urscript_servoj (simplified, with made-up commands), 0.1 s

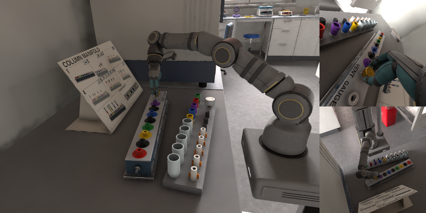R joints 25 52 -2 41 36 103 -113, 533 -129 94, 0 0 -100, 1 100 0, 20, tips 12 21 104, 21 54 106, 5 53 105. Torso joints 457. Base. Camera 333 674 431, 20 -87 -44, -98 -21 -4
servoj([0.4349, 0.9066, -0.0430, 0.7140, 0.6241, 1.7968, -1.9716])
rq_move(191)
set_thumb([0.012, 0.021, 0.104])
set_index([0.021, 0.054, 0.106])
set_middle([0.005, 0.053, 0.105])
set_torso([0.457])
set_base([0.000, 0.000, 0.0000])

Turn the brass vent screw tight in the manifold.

servoj([0.3841, 0.6447, -0.1622, 1.1543, 0.7519, 1.4362, -1.7607])
rq_move(238)
set_thumb([0.014, 0.035, 0.101])
set_index([0.019, 0.046, 0.104])
set_middle([0.005, 0.047, 0.103])
set_base([0.000, 0.000, -0.0001])
